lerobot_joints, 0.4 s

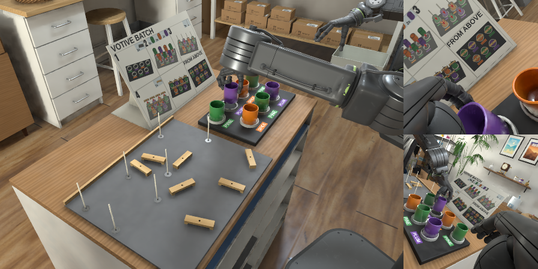R joints 82 72 -84 94 138 -52 -46, 520 -257 187, -3 44 -90, 59 73 34, 81, tips 13 -10 103, 18 89 104, 3 90 105, -11 90 102, -24 88 86. L joints 101 31 -117 94 59 -67 96, 606 145 94, 0 0 -100, -93 -36 0, 45, tips 13 -7 105, 20 -65 105, 5 -65 105, -8 -34 48, -18 -34 44. Torso joints 633. Base. Camera -129 807 662, 63 -46 -62, -59 -81 1
{"right_j1.pos": 82.2, "right_j2.pos": 71.6, "right_j3.pos": -84.2, "right_j4.pos": 93.6, "right_j5.pos": 138.4, "right_j6.pos": -52.0, "right_j7.pos": -45.6, "right_grip.pos": 100, "right_thumb_x.pos": 12.5, "right_thumb_y.pos": -10.4, "right_thumb_z.pos": 103.3, "right_index_x.pos": 17.7, "right_index_y.pos": 89.0, "right_index_z.pos": 104.3, "right_middle_x.pos": 3.3, "right_middle_y.pos": 89.6, "right_middle_z.pos": 105.3, "right_ring_x.pos": -10.5, "right_ring_y.pos": 89.9, "right_ring_z.pos": 102.2, "right_little_x.pos": -23.6, "right_little_y.pos": 87.9, "right_little_z.pos": 85.8, "left_j1.pos": 101.3, "left_j2.pos": 30.5, "left_j3.pos": -116.9, "left_j4.pos": 94.1, "left_j5.pos": 58.7, "left_j6.pos": -67.3, "left_j7.pos": 96.1, "left_grip.pos": 56, "left_thumb_x.pos": 12.7, "left_thumb_y.pos": -7.1, "left_thumb_z.pos": 104.6, "left_index_x.pos": 19.7, "left_index_y.pos": -64.7, "left_index_z.pos": 105.4, "left_middle_x.pos": 4.9, "left_middle_y.pos": -65.3, "left_middle_z.pos": 105.3, "left_ring_x.pos": -8.3, "left_ring_y.pos": -34.1, "left_ring_z.pos": 47.8, "left_little_x.pos": -17.9, "left_little_y.pos": -33.8, "left_little_z.pos": 43.7, "t1.pos": 632.9, "forward.pos": 0.0, "left.pos": 0.0, "turn_left.pos": 0.0}

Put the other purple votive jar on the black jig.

{"right_j1.pos": 82.2, "right_j2.pos": 71.6, "right_j3.pos": -84.2, "right_j4.pos": 93.5, "right_j5.pos": 138.5, "right_j6.pos": -52.0, "right_j7.pos": -45.6, "right_grip.pos": 100, "right_thumb_x.pos": 12.5, "right_thumb_y.pos": -10.3, "right_thumb_z.pos": 103.3, "right_index_x.pos": 17.8, "right_index_y.pos": 89.0, "right_index_z.pos": 104.3, "right_middle_x.pos": 3.3, "right_middle_y.pos": 89.6, "right_middle_z.pos": 105.3, "right_ring_x.pos": -10.6, "right_ring_y.pos": 89.9, "right_ring_z.pos": 102.2, "right_little_x.pos": -23.7, "right_little_y.pos": 87.8, "right_little_z.pos": 85.8, "left_j1.pos": 100.8, "left_j2.pos": 30.7, "left_j3.pos": -117.0, "left_j4.pos": 94.1, "left_j5.pos": 58.0, "left_j6.pos": -66.9, "left_j7.pos": 96.5, "left_grip.pos": 38, "left_thumb_x.pos": 13.8, "left_thumb_y.pos": -23.1, "left_thumb_z.pos": 102.7, "left_index_x.pos": 18.9, "left_index_y.pos": -56.6, "left_index_z.pos": 104.3, "left_middle_x.pos": 4.8, "left_middle_y.pos": -58.3, "left_middle_z.pos": 104.0, "left_ring_x.pos": -8.6, "left_ring_y.pos": -33.8, "left_ring_z.pos": 48.3, "left_little_x.pos": -17.6, "left_little_y.pos": -33.8, "left_little_z.pos": 43.7, "t1.pos": 632.9, "forward.pos": -0.1, "left.pos": 0.1, "turn_left.pos": 0.0}
